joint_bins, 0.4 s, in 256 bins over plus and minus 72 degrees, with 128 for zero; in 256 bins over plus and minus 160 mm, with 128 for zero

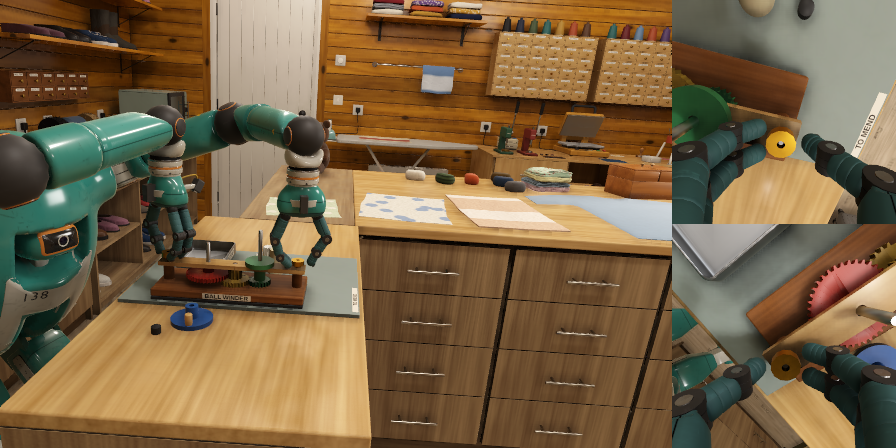R joints 131 37 -70 103 -72 96 -72, 396 44 969, -1 0 -100, 98 -21 -1, 30, tips 0 -24 146, 12 23 147, -12 23 146. L joints 138 47 -101 60 -63 89 70, 634 131 967, 0 0 -100, 85 52 0, 29, tips 0 23 145, 12 -23 147, -12 -23 146. Torso joints 364. Base. Camera 998 -664 1298, -33 90 -28, 93 36 6

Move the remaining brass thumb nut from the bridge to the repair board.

134 129 120 127 132 122 213 60 128 128 128 128 128 128 128 128 128 123 128 139 127 120 133 43 60 128 128 128 128 128 128 128 128 128 128 128 128 128
